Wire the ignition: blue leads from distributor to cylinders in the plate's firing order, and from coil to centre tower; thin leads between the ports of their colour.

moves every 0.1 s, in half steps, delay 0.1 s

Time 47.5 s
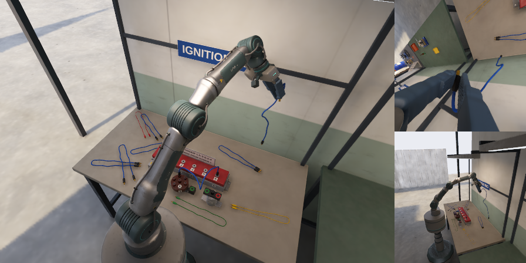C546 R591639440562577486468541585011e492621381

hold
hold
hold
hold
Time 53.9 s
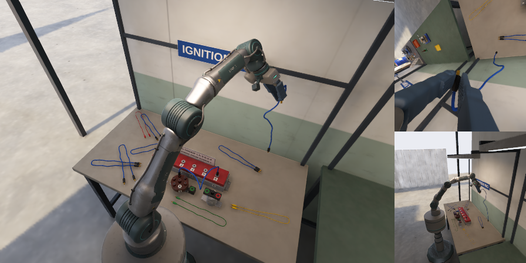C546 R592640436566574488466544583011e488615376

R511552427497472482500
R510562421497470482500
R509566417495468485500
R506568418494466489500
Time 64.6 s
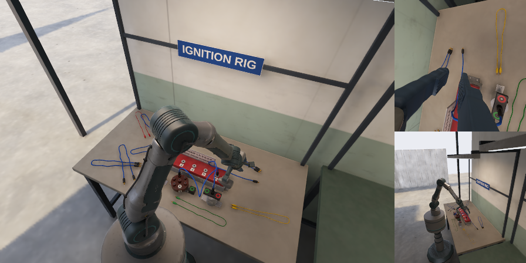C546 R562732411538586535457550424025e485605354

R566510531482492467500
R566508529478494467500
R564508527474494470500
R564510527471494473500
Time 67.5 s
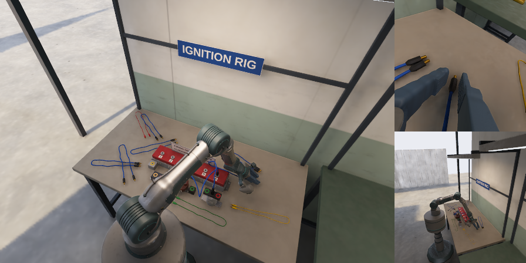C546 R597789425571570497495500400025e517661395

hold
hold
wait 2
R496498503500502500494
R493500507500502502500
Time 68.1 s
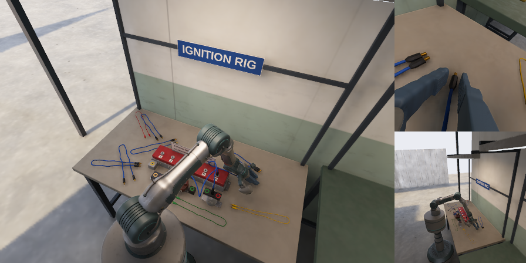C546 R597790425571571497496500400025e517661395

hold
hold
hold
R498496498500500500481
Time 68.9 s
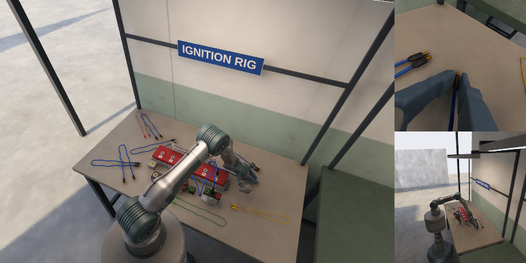C546 R596790426570572496495500400012e517661396

hold
hold
R500472498502500500500
R500444498
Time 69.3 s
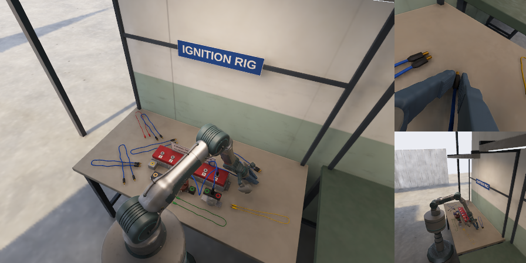C546 R596790426570572496495500400012e517661396

R497416496506504501500
R495402497510510500500
R498390498514516501500
R496386501519520503500
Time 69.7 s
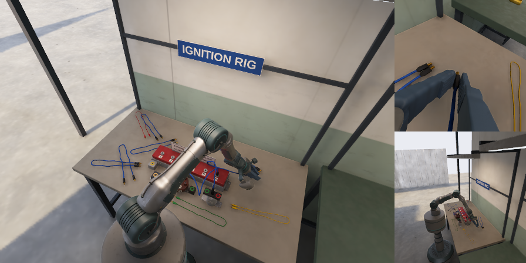C546 R596776426570572497492504400012e513649392

R487392498523524504500
R477402498527526503500
R465422496527528505500
R455440496527528505500
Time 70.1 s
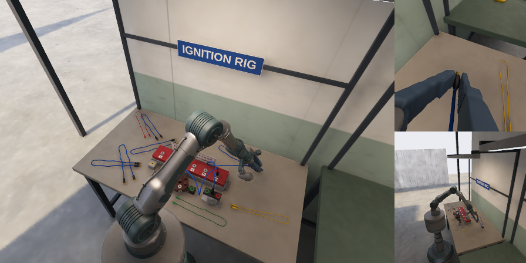C546 R594754426568574498476520405012e506633385

R446452495527528505500
R444454496527528503500
R446454495525530504500
R446454495525530506500
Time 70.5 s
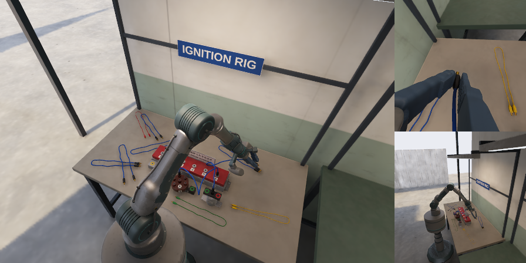C546 R584743425565576500457537418012e497623380

R446454495525530506500
R446454493525530506500
R446454495525530506500
R448454495525530506500
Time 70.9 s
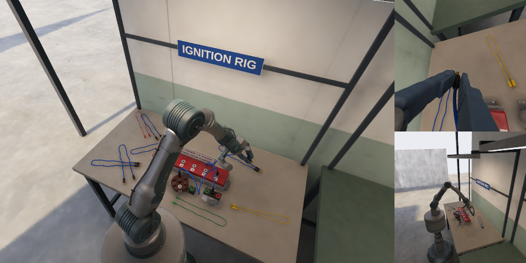C546 R573734425562578500439548437012e488615376

R448454495523532506500
R446454495523532506500
R446454495523532506500
R446454493523532506500
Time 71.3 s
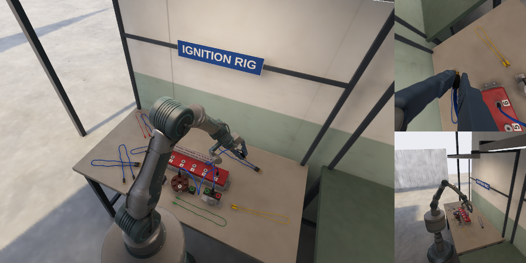C546 R562725424559580500426555462012e480608370

R444460494523532506500
R442470496523532504500
R440488496523532504500
R437504497521532506500
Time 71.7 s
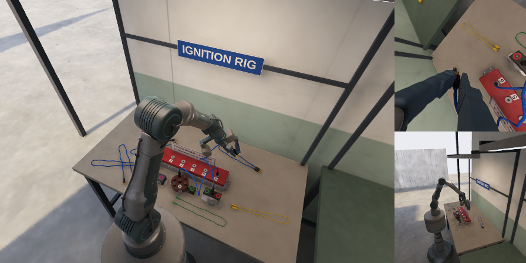C546 R551717424557582501418557489012e472603364

R435512498521532506500
R433514498521532504500
R432514496521534504500
R432514496521534506500
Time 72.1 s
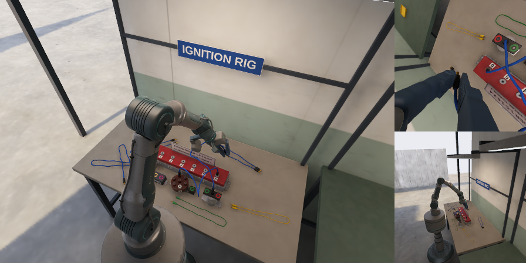C546 R538720423554584501417553518012e467602362

R432516496521534506500
R432516496521534506500
R432514496519534505500
R432514496519534505500
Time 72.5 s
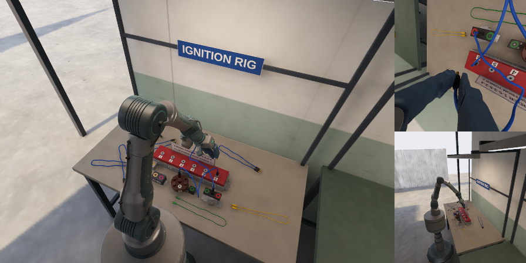C546 R524723423552586501423546545012e462601361

R432516496519534505500
R432516496519534505500
R432516496519534505500
R432516496519534505500
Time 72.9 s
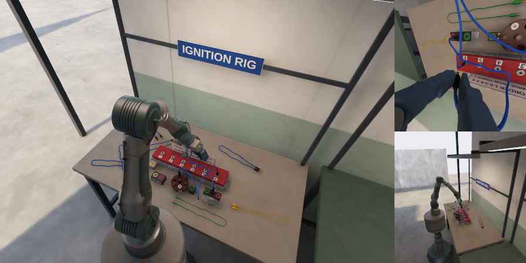C546 R511727423550587500437536568012e458600362

R434516496519536505500
R434514496517536505500
R434516496517536505500
R432516496517536505500
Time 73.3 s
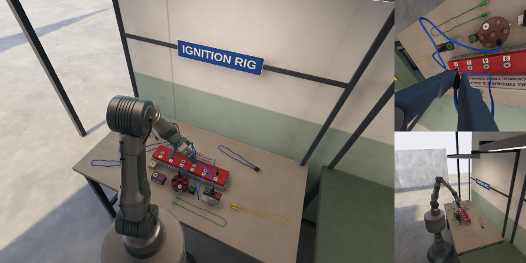C546 R497730422547588500456524586012e454600363

R432516496517536505500
R432514496517536505500
R434516496517536503500
R434516496517536503500
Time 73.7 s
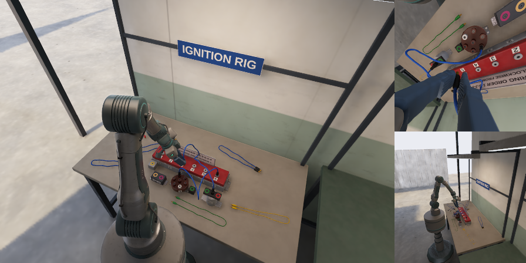C546 R483734422545589498479512597012e450601365

R434518496517536503500
R438526497517536503500
R455554496513532504500
R471582497511526502500
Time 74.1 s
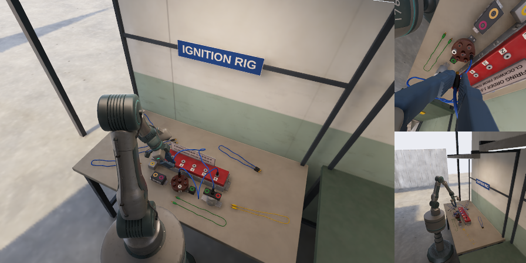C546 R470738421543590498505500600012e445602368

R487592498506516501500
R495584497504506501500
R499568496
R501552496
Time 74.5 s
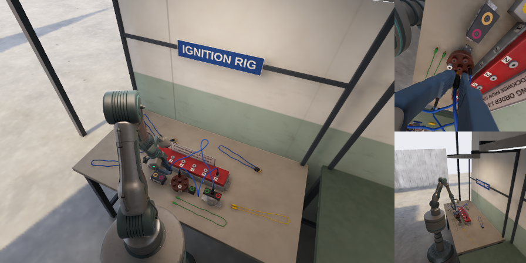C546 R466756421542591497518495598012e442611385

R500528498
hold
hold
hold
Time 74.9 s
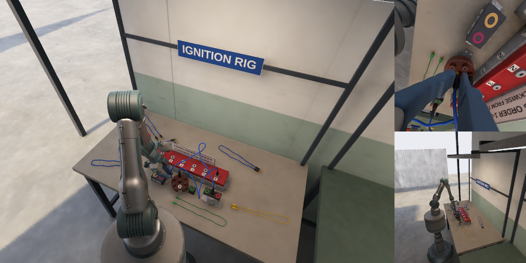C546 R466763421542591497518495598012e442615391

R502498498
hold
hold
hold
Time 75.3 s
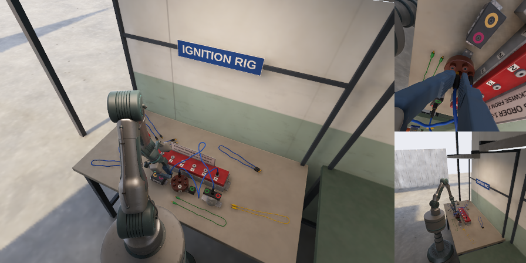C546 R466763421542591497518495598012e442615391

hold
hold
hold
hold
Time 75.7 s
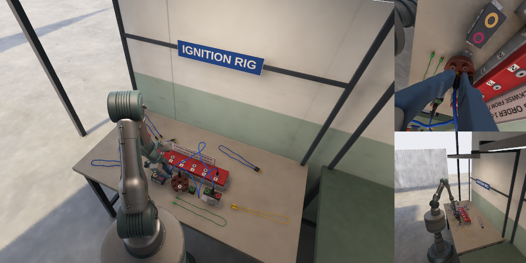C546 R466763421542591497518495598012e442615391

R502514498500502498500
R504530497
R512530500500500498500
R523516502
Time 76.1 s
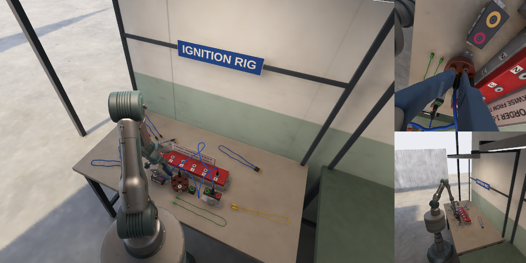C546 R466767421542591497519495598012e441618394

R535506500
R545500500
R551498501
R549496503
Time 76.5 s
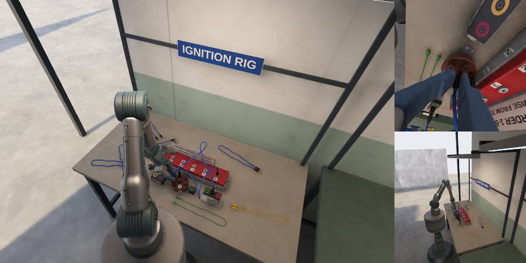C546 R472769421542591497518495598012e446620397

R535498502
R518498501
R497498496
R485498497
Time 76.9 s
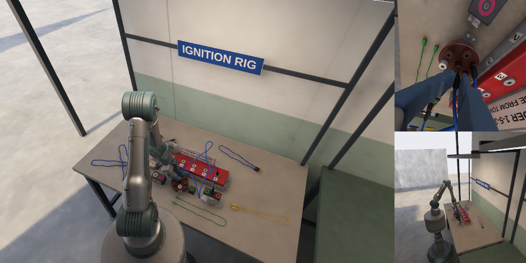C546 R480769422542591497518495598012e451620397

R485498497
R493500497
R500502498
R500504498
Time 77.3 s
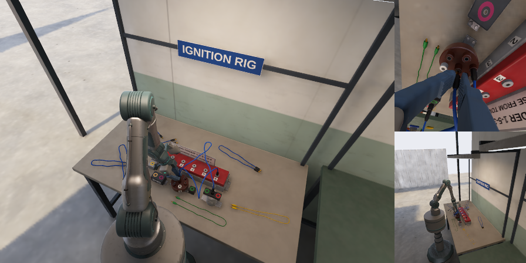C546 R478769422543590497518495598012e449620397

R500504500
R500504500
R500504498
R499504496
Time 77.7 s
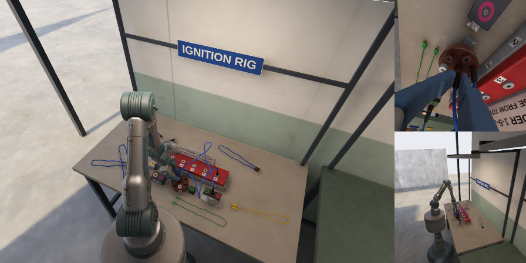C546 R478770422543590497518495598012e449621398

R501504496
R503506495
R502506498
R502506498
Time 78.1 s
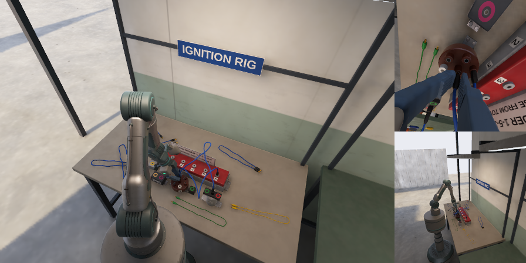C546 R478771422543590497518495598012e449621398

hold
hold
R502506498
R504512497
R504516497
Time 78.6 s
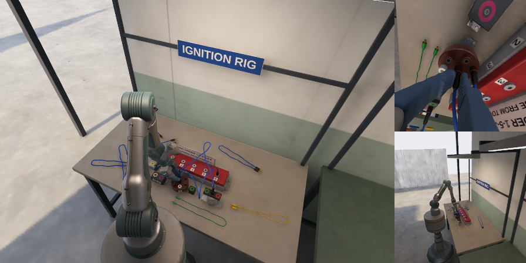C546 R478771422543590497518495598012e449622399

R504520497
R504526497
R506528497
R506524497
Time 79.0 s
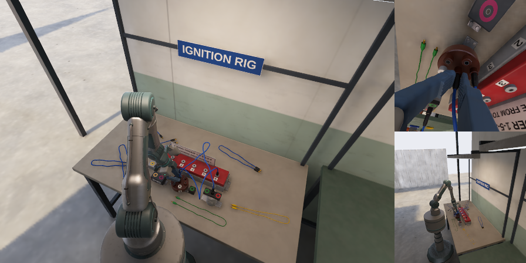C546 R478773422544590497518495598012e449623401

hold
hold
hold
R506512497
R504506497
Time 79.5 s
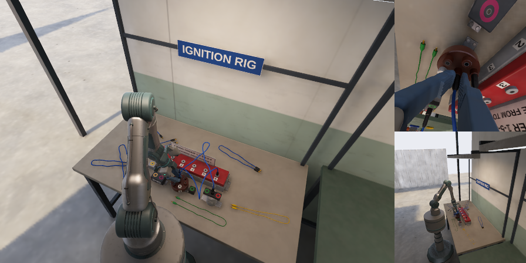C546 R478774422544590496518495598012e449624401

R502500498
R500494498
hold
hold
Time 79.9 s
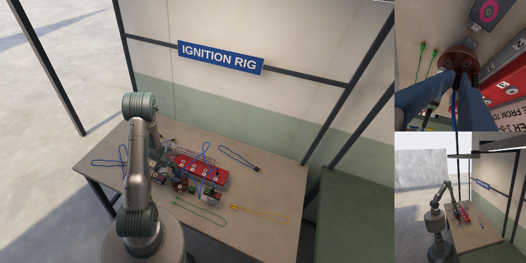C546 R478774422543590496518495598012e449624401

R502496498
R502498498502500500510
R502498498502500500507
hold
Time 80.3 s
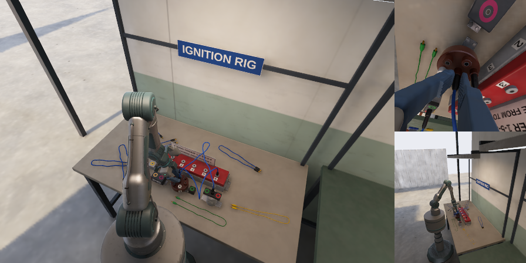C546 R478774422543590497518494598021e450623401

hold
R499498496
R498490498
R498480500
R496468501
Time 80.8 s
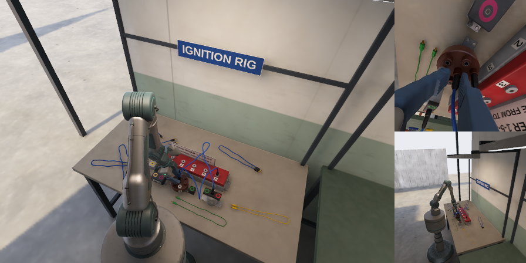C546 R478773422543590497518494598019e450623400

R494456501
R496440499498500500500
R498424498496498501500
R500406498494492501500
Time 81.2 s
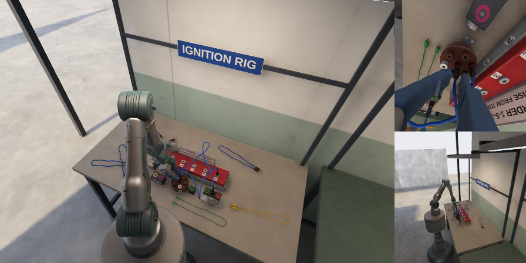C546 R477764423543590497518495598019e449617393

R500394498488486502500
R500388498482482503500
R500388498478480504500
R496394499476478504500
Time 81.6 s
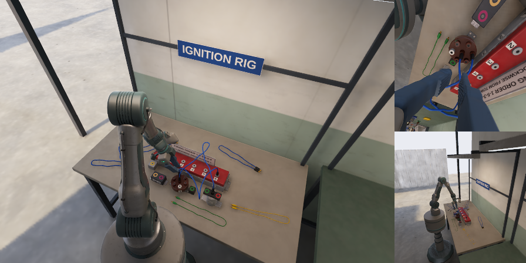C546 R477744422542591494510502600019e449605375

R487408498474476505500
R473446499473476507500
R460482501471476509500
R452508503469476510500
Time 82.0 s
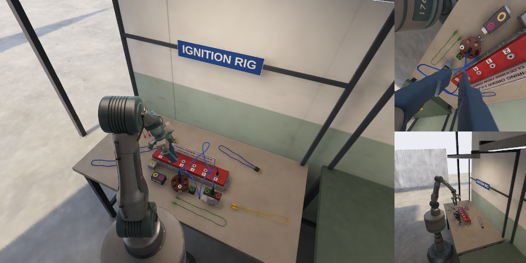C546 R474726422539591485492519598019e448601364

R448516503469476510503
R445518502472478511503
R445518500472478513503
R447518499472478515500
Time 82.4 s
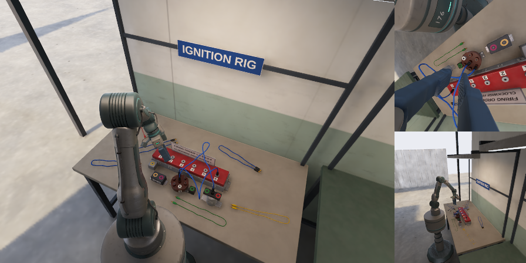C546 R463729423537589472474538589022e445605374

R447518501472478515500
R447516501473478517500
R445516502471480517500
R445516500471480517500
